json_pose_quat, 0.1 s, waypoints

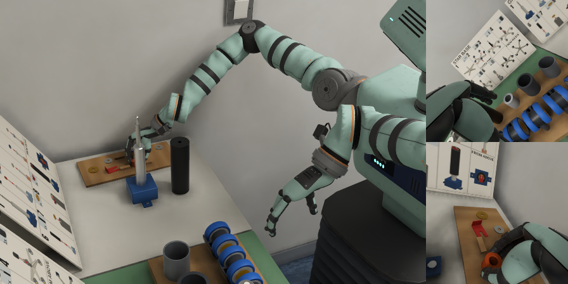R 478 -574 25, 30 23 -93, 62 -79 0, 19, tips 13 24 104, 18 55 105, 3 55 105. L 405 20 255, 0 0 -100, -100 0 0, 81, tips 13 10 103, 18 -89 104, 3 -89 105. Base. Camera 877 517 873, -42 -71 -56, -87 50 3
{"right": {"position": [0.478, -0.574, 0.025], "rotation": [0.062, -0.928, -0.321, -0.181], "gripper": 0.019, "thumb": [0.013, 0.024, 0.104], "index": [0.018, 0.055, 0.105], "middle": [0.003, 0.055, 0.105]}, "left": {"position": [0.405, 0.020, 0.255], "rotation": [0.001, 0.707, -0.707, -0.001], "gripper": 0.081, "thumb": [0.013, 0.010, 0.103], "index": [0.018, -0.089, 0.104], "middle": [0.003, -0.089, 0.105]}, "base": [0.000, 0.000, 0.000]}

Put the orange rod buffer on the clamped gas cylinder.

{"right": {"position": [0.479, -0.574, 0.042], "rotation": [0.060, -0.927, -0.322, -0.181], "gripper": 0.004, "thumb": [0.014, 0.033, 0.102], "index": [0.018, 0.050, 0.104], "middle": [0.003, 0.050, 0.104]}, "left": {"rotation": [0.000, 0.707, -0.707, 0.000]}}
